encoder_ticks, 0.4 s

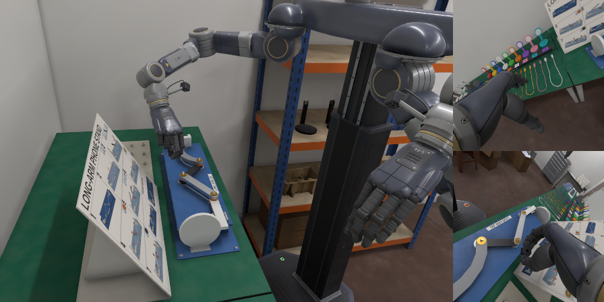R joints 55 83 -101 83 -59 66 103, 463 -193 139, 0 0 -100, -7 100 0, 21, tips 15 28 124, 24 64 125, 6 65 125, -10 42 56, -22 42 51. L joints 90 49 -41 123 65 -110 0, 337 398 279, 0 0 -100, -100 0 0, 96, tips 15 12 123, 21 -106 124, 4 -106 125, -13 -107 122, -28 -104 102. Torso joints 618. Base. Camera 781 628 613, -47 -75 -47, -87 50 6
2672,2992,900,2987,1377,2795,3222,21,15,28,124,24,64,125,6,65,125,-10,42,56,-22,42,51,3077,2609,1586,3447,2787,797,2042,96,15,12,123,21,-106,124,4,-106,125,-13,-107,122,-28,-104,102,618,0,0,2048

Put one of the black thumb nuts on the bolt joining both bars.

2600,2967,881,2986,1362,2806,3172,6,16,37,123,23,60,124,6,61,123,-11,42,57,-22,42,51,3078,2609,1586,3448,2788,797,2042,96,15,12,123,21,-106,124,4,-106,125,-13,-107,122,-28,-104,102,618,0,0,2048
